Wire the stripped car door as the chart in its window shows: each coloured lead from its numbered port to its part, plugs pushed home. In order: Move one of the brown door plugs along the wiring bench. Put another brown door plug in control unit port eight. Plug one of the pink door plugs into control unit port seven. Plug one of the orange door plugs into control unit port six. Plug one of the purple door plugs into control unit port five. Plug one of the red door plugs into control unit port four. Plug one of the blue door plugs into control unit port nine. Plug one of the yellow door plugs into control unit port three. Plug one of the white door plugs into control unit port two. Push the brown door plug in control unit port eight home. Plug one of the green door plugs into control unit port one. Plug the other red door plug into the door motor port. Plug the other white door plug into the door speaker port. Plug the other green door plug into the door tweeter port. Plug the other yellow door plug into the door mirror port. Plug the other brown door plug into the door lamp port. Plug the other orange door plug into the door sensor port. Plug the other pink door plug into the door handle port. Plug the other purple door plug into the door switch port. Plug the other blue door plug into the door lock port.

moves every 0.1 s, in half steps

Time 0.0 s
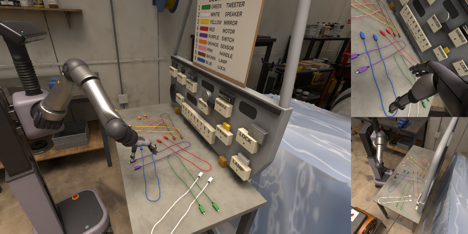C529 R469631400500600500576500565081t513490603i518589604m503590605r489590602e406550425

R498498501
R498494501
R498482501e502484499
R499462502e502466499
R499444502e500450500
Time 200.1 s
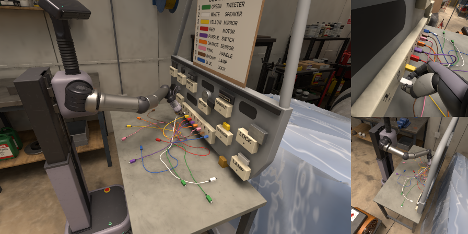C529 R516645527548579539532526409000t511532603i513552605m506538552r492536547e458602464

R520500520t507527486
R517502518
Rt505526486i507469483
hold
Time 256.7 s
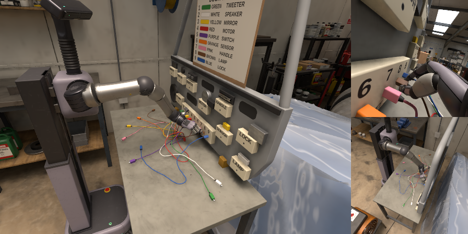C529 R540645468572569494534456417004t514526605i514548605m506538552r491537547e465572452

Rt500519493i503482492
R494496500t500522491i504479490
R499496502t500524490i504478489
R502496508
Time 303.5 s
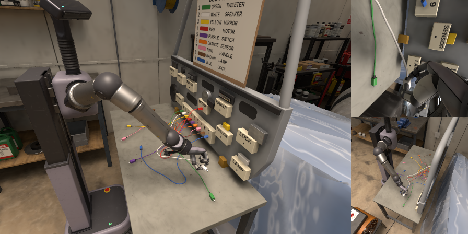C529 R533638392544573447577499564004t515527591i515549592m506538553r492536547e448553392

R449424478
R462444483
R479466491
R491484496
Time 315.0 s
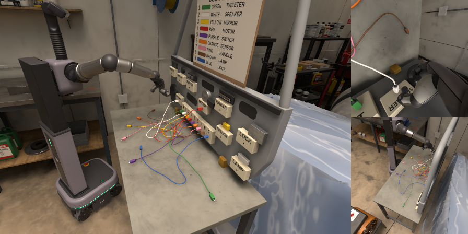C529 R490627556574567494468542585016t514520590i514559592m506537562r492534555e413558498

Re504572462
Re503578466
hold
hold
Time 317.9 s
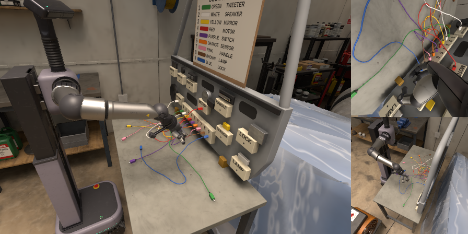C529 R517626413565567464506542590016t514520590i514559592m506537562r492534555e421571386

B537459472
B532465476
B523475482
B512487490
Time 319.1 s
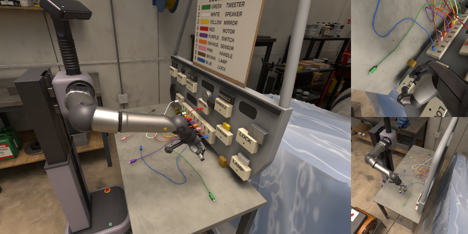C529 R533627392562567459513542590016t514520590i514559592m506537562r492534555e434571373

R504508499504510499500
R507516496508520498500
R511522493512530497500
R513526493514536496500
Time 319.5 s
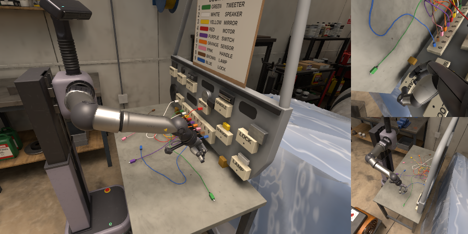C529 R534629391558568456522539590016t514520590i514559592m506537562r492534555e436570374

R514528492513538494500
R514530492515538494500
R516530492514538492500
R516532492514540492500e529476532
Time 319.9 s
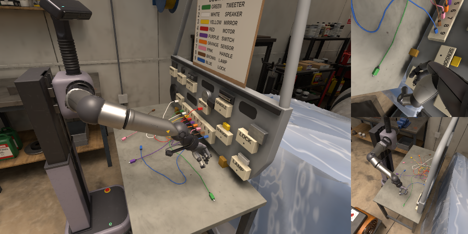C529 R536635389550571450543530585016t514520590i514559592m506537562r492534555e439566377

R516532492514540490500e537474540
R516534492513542488500e537482540
R515534494513542488500
R515534494513542488500
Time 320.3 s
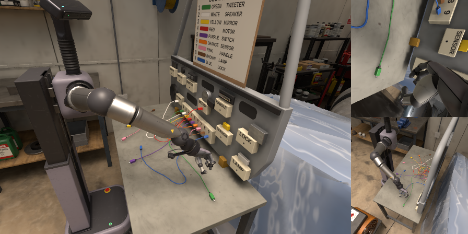C529 R539641387542572444563522574016t514520590i514559592m506537562r492534555e445563383

R514532492513542488500
R515530488511542487500
R515528488510540485500
R516528490508540483500
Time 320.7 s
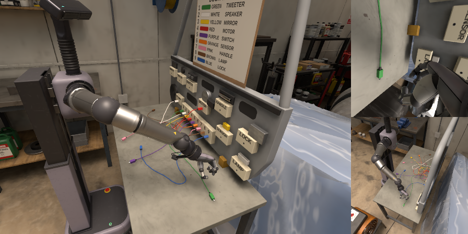C529 R541646385532573440580512558016t514520590i514559592m506537562r492534555e448571383

R514530492508538483500
R514538492507536486500
R513546493505532488500
R509558496504522491500
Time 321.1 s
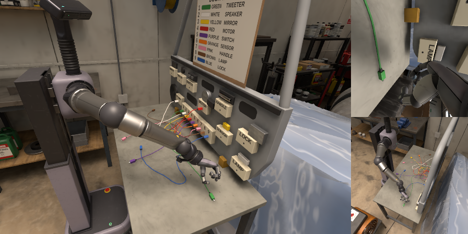C529 R544653383525573437592503540016t514520590i514559592m506537562r492534555e452576387

R504564499502514493500
R500558500
R498544501
R499524502
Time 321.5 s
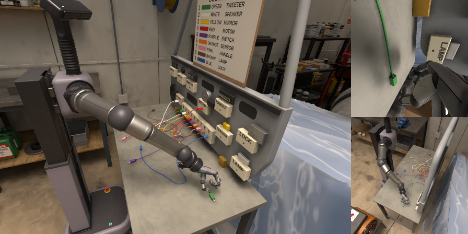C529 R545663383523573436594500534016t514520590i514559592m506537562r492534555e456582391

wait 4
R498498501
hold
R498496499
hold
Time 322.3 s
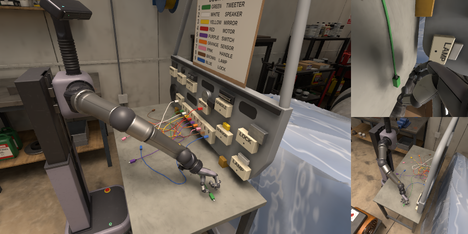C529 R545664383524573436594500534016t514520590i514559592m506537562r492534555e456583392

hold
hold
R499512498499500502500
R501526496499498504500
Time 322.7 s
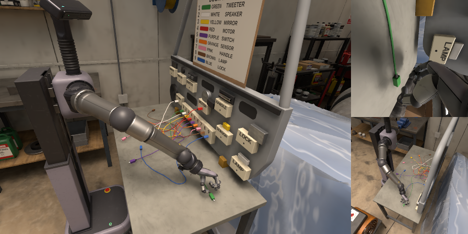C529 R545665383523573436594501534016t514520590i514559592m506537562r492534555e456583392

R501534496
R499532496499498502500
R498524499
R498516501
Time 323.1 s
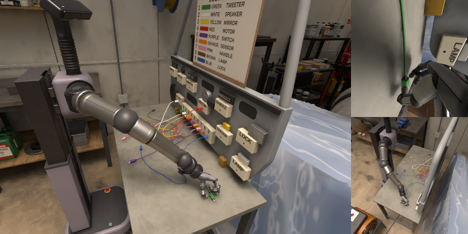C529 R545670382523573436593502535016t514520590i514559592m506537562r492534555e458586395

hold
hold
R498500501
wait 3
Rt500505500i500495500
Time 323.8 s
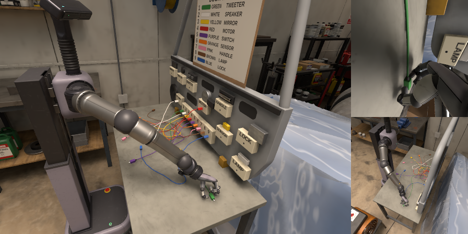C529 R545671382523573436593502535016t514520590i514559592m506537562r492534555e458587395

hold
Ri500495500
Rt500502500i501495500
Ri501495500
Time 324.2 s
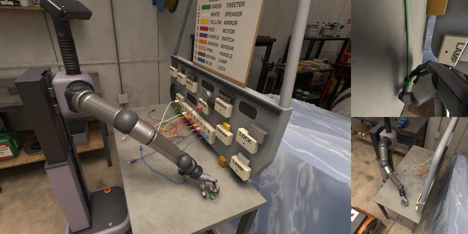C529 R545671382523573436593502535008t514524591i515553592m506537562r492534555e458587395

Rt500502500i501495500
Rt500503500i500495500
Rt500500499i500499500
Rt501507496i502492495m500500499r500500499
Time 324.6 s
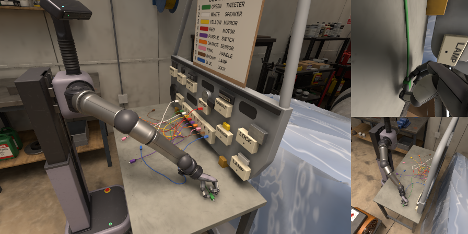C529 R545671382523573436593502535005t514525591i515549592m506537562r492534555e458587395

Rt502516491i504485489m500500497r500500497
Rt503522487i504480484
Ri504481485m500500497
R499492502t503523486i505479484m500500497r500500498
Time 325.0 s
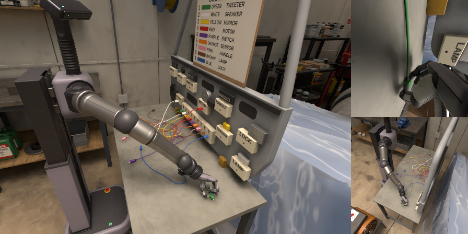C529 R545671382523573436593502535004t515526590i516549591m506537559r492534552e458587395

R499484502r500500498
R498470501m500500497r500500498
R498454501
R498448501m500500498r500500498
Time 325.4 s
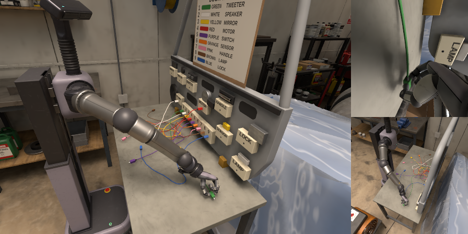C529 R545668382523573436593502535004t515527591i515549592m506537555r492534550e457585394

R499452502m500500498
R496468501
R498482501m500501498r500501498
R498492501
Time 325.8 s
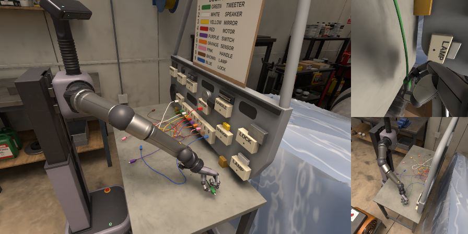C529 R545662382523573436593502536004t515527591i515549592m506537553r492534548e456581391

hold
hold
hold
R499482502
R495464505
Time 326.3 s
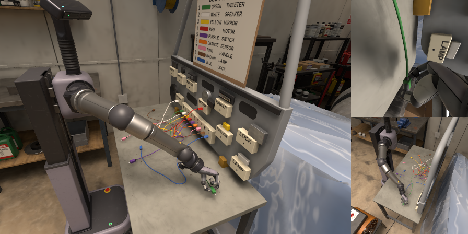C529 R545661382523573436593502535004t515527591i515549592m506538552r492535547e456580391

R487434514500496500500
R474410526499492502500
R457400542499486502500
R444402556497482505500
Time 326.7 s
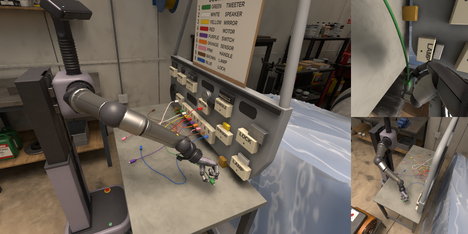C529 R542648385525573436592503539004t515527591i515549592m506538552r492535547e450574385

R436408564497478505500e426502433
R436412571498478507500
R434416578498476507500
R436420585496474507500
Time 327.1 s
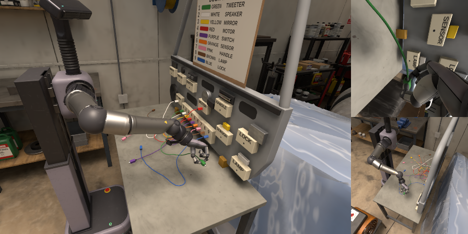C529 R532634396530573439586506550004t515527591i515549592m506538552r492535547e438575374

R439432599495470505500
R449446611493468506500
R456460617493468506500
R461470620494468508500
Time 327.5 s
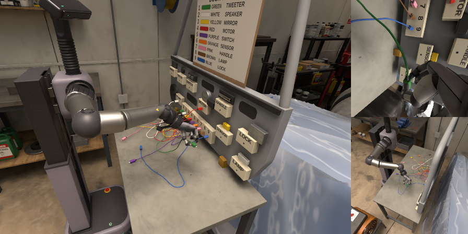C529 R523624413539572443576511564004t515527591i515549592m506538552r492535547e436575373

R464474621496468507500
R465476619496468507500
R465478619493468506500
R467478618493468506500
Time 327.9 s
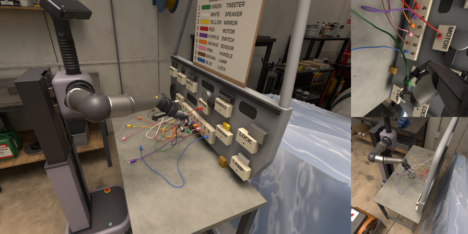C529 R518620433546572448562516577004t515527591i515549592m506538552r492535547e442564380

R467478618493468506500e536446559
R466478621495468505500
R465478619495468503500
R465476619495468503500
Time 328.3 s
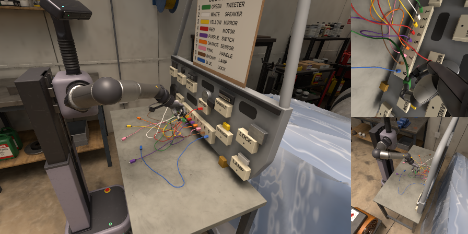C529 R513616453553572454547521586004t515527591i515549592m506538552r492535547e448555390

R467476618493468504500
R465478619493468504500
R465478619492468502500e523466579
R465478617492468502500
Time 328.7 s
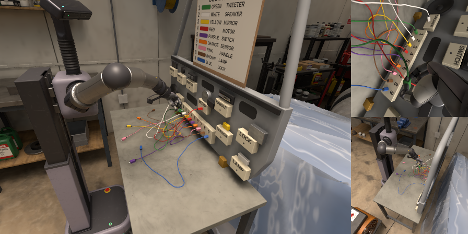C529 R508612473559571461530525592004t515527591i515549592m506538552r492535547e452547404

R467478616492468502500
R467476616492468502500
R467478618492468502500e512482584
R465476619494468500500e509488582
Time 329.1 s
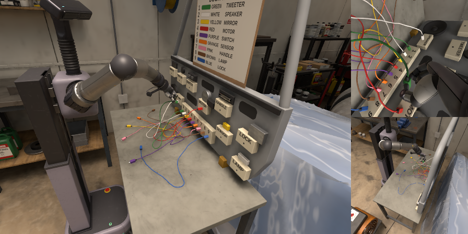C529 R503609493565570469512530595004t515527591i515549592m506538552r492535547e455542418

R465478619494468500500e507494583
R465476619494468500500e504496584
R466474623492466500500e503502588
R466470629492466500500e502508593
